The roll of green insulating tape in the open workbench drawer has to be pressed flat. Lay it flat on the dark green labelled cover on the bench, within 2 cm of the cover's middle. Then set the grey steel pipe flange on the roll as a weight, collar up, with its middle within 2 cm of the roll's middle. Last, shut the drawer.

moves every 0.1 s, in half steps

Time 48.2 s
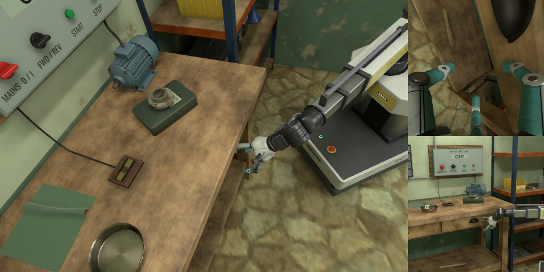C554 R508723382430570510477465591094t500447647i551533647m455526647e569680392

R569502472i496494500
R589500462i495494500
R597500457
R589500464
R571500472
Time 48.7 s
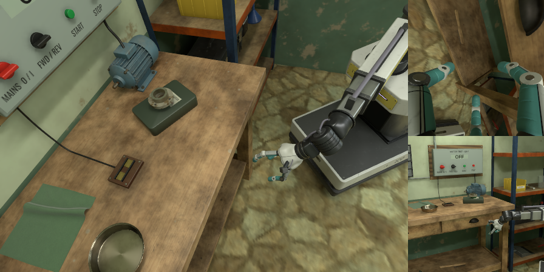C554 R531723372430570510477465591089t500447647i546526647m455526647e588680385

R550500481
R532500487
R514500494
hold
R500500500
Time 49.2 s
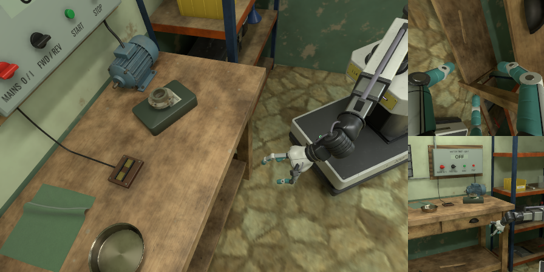C554 R536723369430571510477465591089t500447647i546526647m455526647e595680383

hold
hold
hold
hold
hold
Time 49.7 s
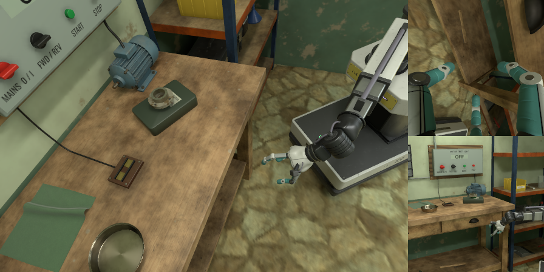C554 R536723369430571510477465591089t500447647i546526647m455526647e595680383

hold
hold
hold
hold
R500500500
done
